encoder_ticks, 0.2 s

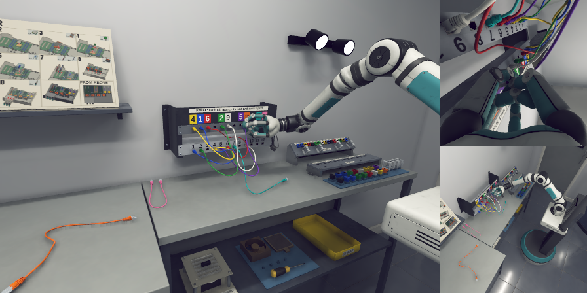R joints 1 47 85 99 70 -155, 764 224 1107, 36 93 -12, -32 24 92, 9, tips 0 1 139, -14 4 115, 5 16 141, -7 18 142, 21 7 90. Torso joints 703. Base. Camera -96 735 1308, 88 -40 -27, -41 -91 2
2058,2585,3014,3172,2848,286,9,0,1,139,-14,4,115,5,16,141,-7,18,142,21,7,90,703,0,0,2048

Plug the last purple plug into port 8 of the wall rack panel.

2058,2586,3005,3166,2838,297,0,0,18,123,-19,6,107,2,3,134,-7,9,138,20,7,94,703,0,0,2048
